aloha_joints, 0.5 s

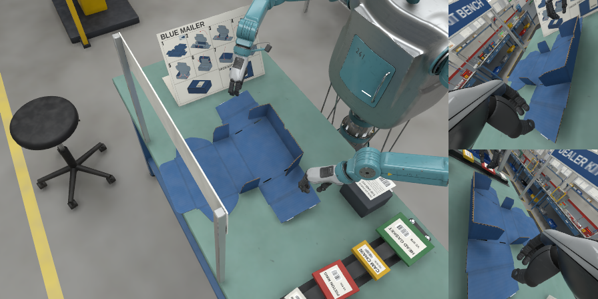R joints 54 57 -56 107 65 -57 7, 499 -239 133, 0 0 -100, 80 60 0, 20, tips 15 30 124, 21 64 126, 4 64 125. L joints 88 62 -100 106 73 -39 14, 500 245 133, 0 0 -100, -80 60 0, 20, tips 15 -29 124, 21 -64 126, 4 -64 125. Torso joints 352. Base. Camera 1007 574 1135, -27 -49 -83, -88 48 0
[1.528, 1.076, -1.740, 1.855, 1.273, -0.682, 0.240, 0.21, 0.015, -0.029, 0.124, 0.021, -0.064, 0.126, 0.004, -0.064, 0.125, 0.944, 1.003, -0.985, 1.866, 1.137, -0.987, 0.115, 0.20, 0.015, 0.030, 0.124, 0.021, 0.064, 0.126, 0.004, 0.064, 0.125, 0.352, 0.000, 0.000, 0.000]

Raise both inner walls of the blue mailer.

[1.320, 1.090, -1.668, 1.860, 0.700, -0.831, 1.068, 0.21, 0.015, -0.029, 0.124, 0.021, -0.064, 0.126, 0.004, -0.064, 0.125, 0.759, 1.000, -0.945, 1.868, 0.651, -1.037, 0.791, 0.21, 0.015, 0.029, 0.124, 0.021, 0.064, 0.126, 0.004, 0.064, 0.126, 0.352, 0.000, 0.000, 0.000]
